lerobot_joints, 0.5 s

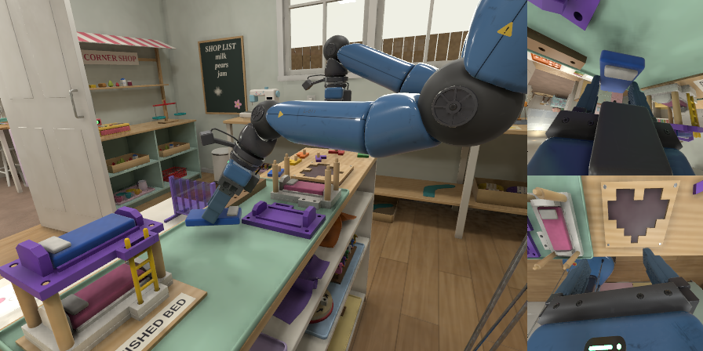R joints 7 19 95 0 -114 159, 539 -271 171, 1 1 -100, 24 -97 0, 94. L joints -13 17 73 -27 -66 -127, 633 180 70, 48 32 -82, -55 84 0, 53. Torso joints 745. Camera 220 589 329, 53 -78 -32, -83 -55 -5
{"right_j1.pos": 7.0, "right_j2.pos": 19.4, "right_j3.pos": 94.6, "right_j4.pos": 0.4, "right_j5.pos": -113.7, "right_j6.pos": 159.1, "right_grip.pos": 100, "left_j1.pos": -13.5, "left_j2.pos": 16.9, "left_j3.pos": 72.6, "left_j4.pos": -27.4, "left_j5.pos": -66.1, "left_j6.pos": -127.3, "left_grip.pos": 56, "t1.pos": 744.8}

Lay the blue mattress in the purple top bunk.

{"right_j1.pos": 7.0, "right_j2.pos": 19.4, "right_j3.pos": 94.7, "right_j4.pos": 0.4, "right_j5.pos": -113.7, "right_j6.pos": 159.1, "right_grip.pos": 100, "left_j1.pos": -24.6, "left_j2.pos": 4.9, "left_j3.pos": 92.2, "left_j4.pos": -21.4, "left_j5.pos": -68.7, "left_j6.pos": -141.5, "left_grip.pos": 47, "t1.pos": 744.8}
